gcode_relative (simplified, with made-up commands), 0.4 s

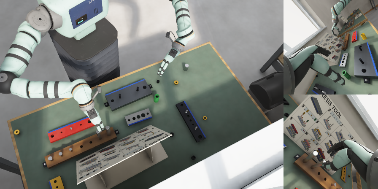R 525 -302 184, 6 -1 -100, 96 -26 6, 32, tips 13 17 105, 20 61 105, 5 61 105. L 515 122 208, -1 -37 -93, -34 88 -35, 81, tips 13 10 103, 18 -89 104, 3 -90 105. Base. Camera 896 -439 1229, -30 33 -89, 68 73 4

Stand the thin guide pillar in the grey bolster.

T1 G91 G1 X5.2 Y-17.1 Z-23.3 A0.9 B3.0 C-1.4 S30.8
T1 M100 (thumb) 0.0 -0.1 -0.1
T1 M100 (index) 0.0 0.2 -0.3
T1 M100 (middle) 0.0 0.6 -0.3
